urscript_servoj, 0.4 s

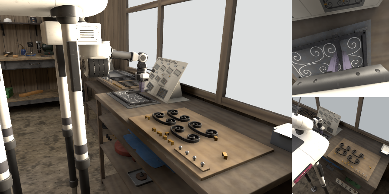R joints -89 97 96 104 84 82 -14, 638 303 73, 0 -1 -100, 0 -100 1, 14. Torso joints 624. Base. Camera -26 -930 434, 47 84 -28, 87 -49 1
servoj([-1.5504, 1.6872, 1.6831, 1.8069, 1.4740, 1.4300, -0.2440])
rq_move(223)
set_torso([0.624])
set_base([0.000, 0.000, 0.0000])

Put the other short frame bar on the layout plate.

servoj([-1.5786, 1.6635, 1.6858, 1.5561, 1.4776, 1.4526, 0.0226])
rq_move(255)
set_base([0.000, 0.000, 0.0003])
